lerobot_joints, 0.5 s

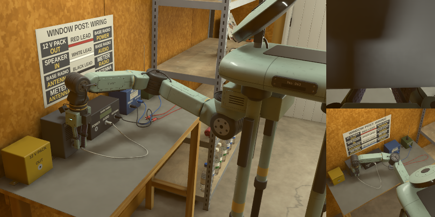R joints 6 103 -82 85 -81 98 73, 682 342 903, 6 1 -100, 12 -99 0, 11. Torso joints 576. Base. Camera -190 1105 1531, 50 -77 -39, -83 -55 3
{"j1.pos": 6.4, "j2.pos": 103.5, "j3.pos": -81.8, "j4.pos": 85.2, "j5.pos": -80.6, "j6.pos": 98.0, "j7.pos": 73.1, "grip.pos": 9, "t1.pos": 576.0, "forward.pos": 0.0, "left.pos": 0.0, "turn_left.pos": 0.0}

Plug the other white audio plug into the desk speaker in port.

{"j1.pos": 6.0, "j2.pos": 103.5, "j3.pos": -82.2, "j4.pos": 83.6, "j5.pos": -81.7, "j6.pos": 97.5, "j7.pos": 71.9, "grip.pos": 0, "t1.pos": 576.0, "forward.pos": 0.1, "left.pos": 0.1, "turn_left.pos": 0.0}
